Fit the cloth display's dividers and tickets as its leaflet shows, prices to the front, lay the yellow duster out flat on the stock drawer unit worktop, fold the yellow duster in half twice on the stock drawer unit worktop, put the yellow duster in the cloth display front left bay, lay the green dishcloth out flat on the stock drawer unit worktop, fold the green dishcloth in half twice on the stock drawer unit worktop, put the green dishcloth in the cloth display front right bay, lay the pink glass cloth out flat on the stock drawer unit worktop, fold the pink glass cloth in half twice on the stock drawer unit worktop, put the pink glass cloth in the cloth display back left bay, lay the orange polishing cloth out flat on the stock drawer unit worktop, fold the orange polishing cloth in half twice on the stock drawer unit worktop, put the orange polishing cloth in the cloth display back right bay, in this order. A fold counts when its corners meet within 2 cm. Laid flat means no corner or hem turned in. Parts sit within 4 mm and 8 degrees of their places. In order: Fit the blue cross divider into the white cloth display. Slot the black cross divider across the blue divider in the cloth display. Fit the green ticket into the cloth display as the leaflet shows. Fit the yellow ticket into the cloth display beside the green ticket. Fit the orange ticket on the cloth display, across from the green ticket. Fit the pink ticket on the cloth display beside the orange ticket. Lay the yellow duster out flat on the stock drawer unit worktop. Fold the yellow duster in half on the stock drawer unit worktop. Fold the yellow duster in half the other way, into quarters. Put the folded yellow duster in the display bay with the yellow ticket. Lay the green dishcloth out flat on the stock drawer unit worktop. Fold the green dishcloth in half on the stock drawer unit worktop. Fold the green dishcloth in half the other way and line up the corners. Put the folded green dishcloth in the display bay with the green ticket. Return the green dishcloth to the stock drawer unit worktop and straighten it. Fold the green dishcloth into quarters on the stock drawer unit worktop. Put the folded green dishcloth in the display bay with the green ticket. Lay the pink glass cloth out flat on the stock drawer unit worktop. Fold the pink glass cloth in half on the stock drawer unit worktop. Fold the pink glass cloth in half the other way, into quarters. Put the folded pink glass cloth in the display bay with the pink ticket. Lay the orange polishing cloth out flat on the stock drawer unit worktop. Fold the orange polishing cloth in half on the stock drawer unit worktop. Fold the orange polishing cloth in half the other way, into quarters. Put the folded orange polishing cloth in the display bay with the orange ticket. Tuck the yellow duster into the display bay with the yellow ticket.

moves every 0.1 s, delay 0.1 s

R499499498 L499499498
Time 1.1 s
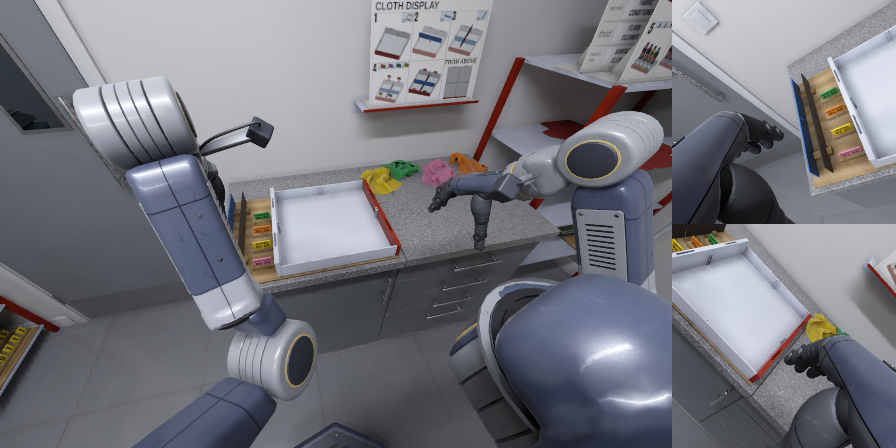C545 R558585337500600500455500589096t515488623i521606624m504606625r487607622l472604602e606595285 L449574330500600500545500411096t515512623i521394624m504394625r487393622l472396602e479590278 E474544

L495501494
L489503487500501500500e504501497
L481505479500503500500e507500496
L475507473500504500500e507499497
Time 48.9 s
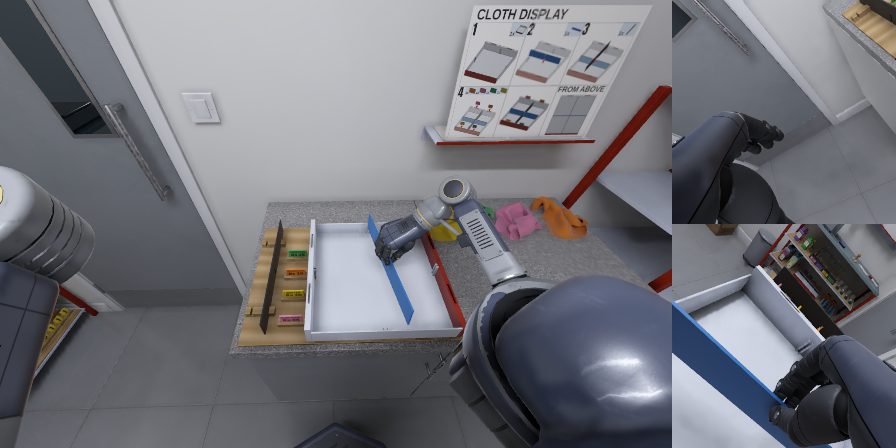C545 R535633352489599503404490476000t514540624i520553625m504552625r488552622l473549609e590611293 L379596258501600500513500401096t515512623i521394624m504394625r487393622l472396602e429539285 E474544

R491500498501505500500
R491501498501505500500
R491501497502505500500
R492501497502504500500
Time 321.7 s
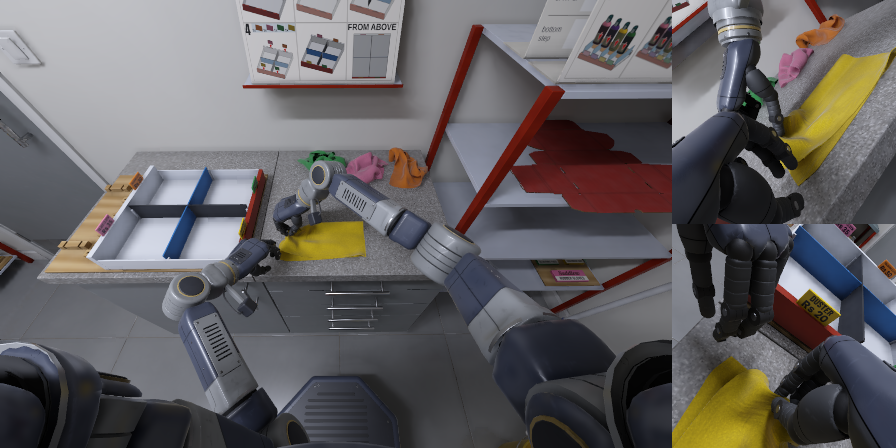C552 R466649356500600499400500499000t517548621i517560626m503548621r490543556l478542551e549597308 L456647331516593533457537417022t515472625i524435625m506434626r490460566l478461560e479627236 E500552

R495509494 L496494492497498502500t500503500i500497500m500497500
R497506495 L498496494497499501500
hold
hold
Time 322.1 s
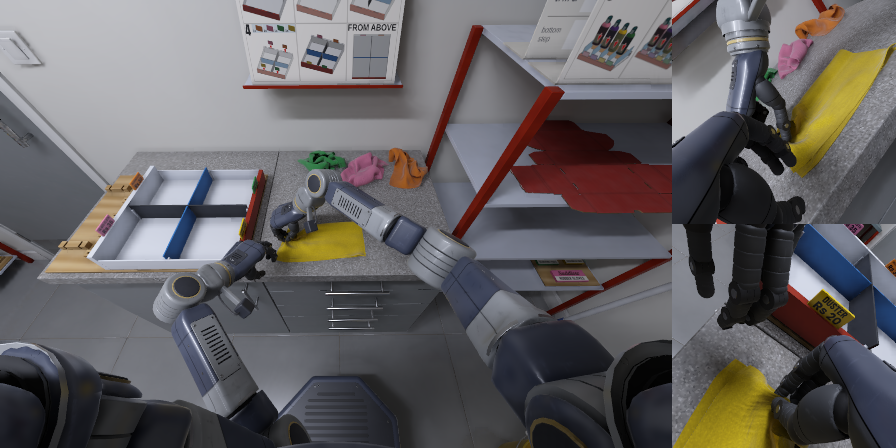C552 R464653354500600499400500499000t517548621i517560626m503548621r490543556l478542551e548599307 L454645328513595528459531414029t514475625i524431625m506431626r490460566l478461560e479627235 E500552

R500499499
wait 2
R500501497
R498503495t503525485m502491495
R495502495t502516491i504482493m502496497r500499502l500499501
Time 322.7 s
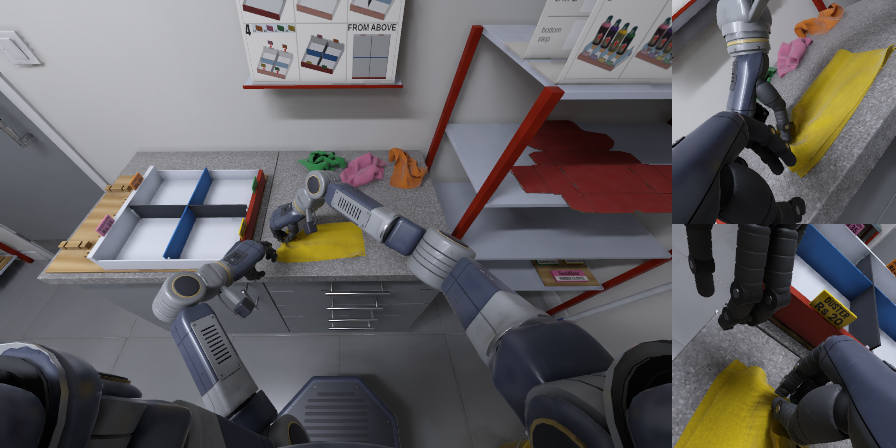C552 R464653354500600499400500499000t517548621i517560626m503548622r490543556l478542551e548600306 L454645327513595528459531414029t514475625i524431625m506431626r490460566l478461560e479627235 E500552

R493499497t499500500i505492497m502503501r500499504l501499503
R495495500t496480503i504506499m501519503r501497507l501498507
R498492501t494476504i501510499m501522504r500498507l500499504
R502490502t495474502i501512499m501522502r500499505
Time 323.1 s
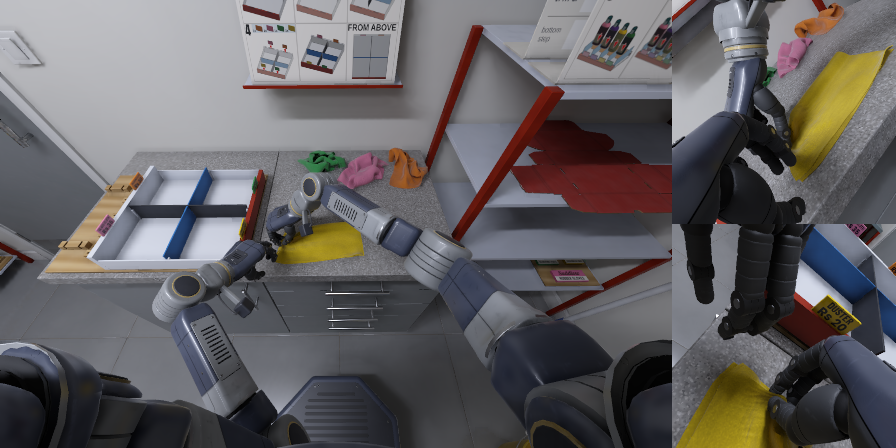C552 R461653353500600499400500499007t517538623i523561625m506559624r490540562l479540556e546599307 L454645328513595528459531414029t514475625i524431625m506431626r490460566l478461560e479627235 E500552

R504489503t498490501i501506500m501507501r500501503l500500502
R505489504t500499500i500501500m501500500r500500502
R505490504m500497500r500500501e504493505
R507492504500502500500l500500501e505494504
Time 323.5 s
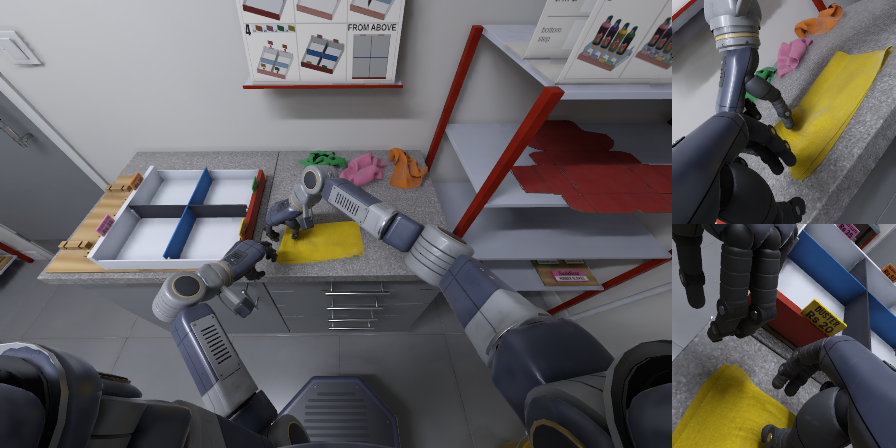C552 R463648355499600499400499499032t515523625i524570625m507570625r490540566l478539558e547596308 L454645328513595528459531414029t514475625i524431625m506431626r490460566l478461560e479627235 E500552

R508493506500504500500e506497502
R509495506500504500500
R509495506500504500500l501500501
R509495506500504500500
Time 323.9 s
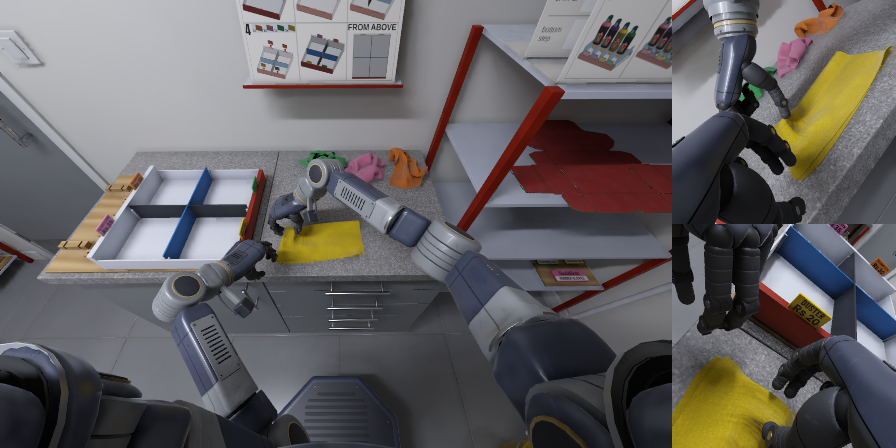C552 R466646358499600499400500504031t515524625i524570625m506570625r490540566l478539559e550596309 L454645327513595528459531414029t514475625i524431625m506431626r490460566l478461560e479627235 E500552

R509496506500504500500
R508496506500504500500
R508495506501504500500
R508495506501504500500
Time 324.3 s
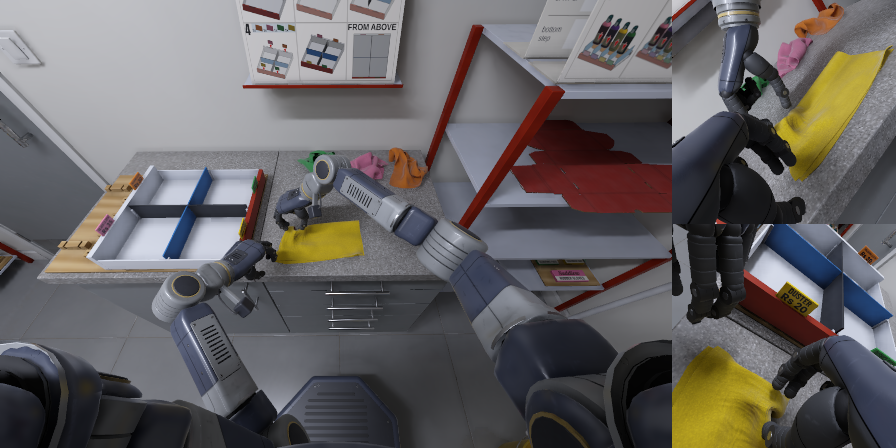C552 R469644361499600499400499510031t515524625i524570625m506570625r490540566l479539560e552595309 L454645327513595528459531414029t514475625i524431625m506431626r490460566l478461560e479627235 E500552

R508495505500504500500
R506496504500503500500
R505497503500502500500
hold
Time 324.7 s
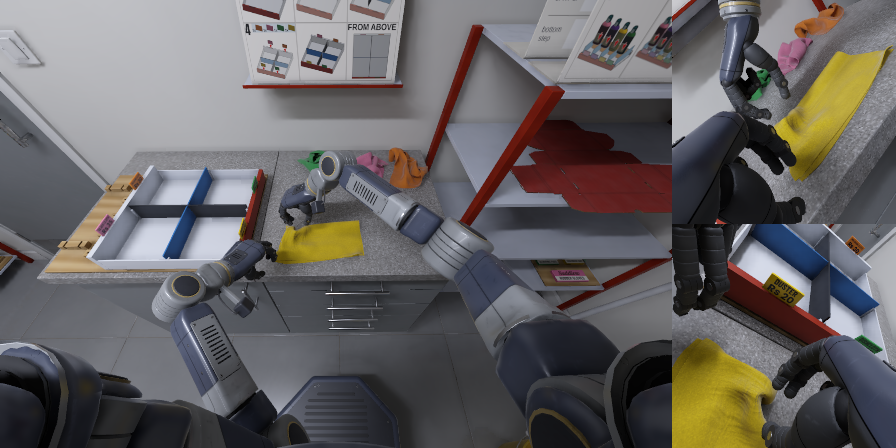C552 R472642364499600500401499516031t515524625i524570625m506570625r490540566l479539560e555595309 L454645327513595528459531414029t514475625i524431625m506431626r490460566l478461560e479627235 E500552

hold
hold
R498503500500497499500
R495507502500493499500m500501500
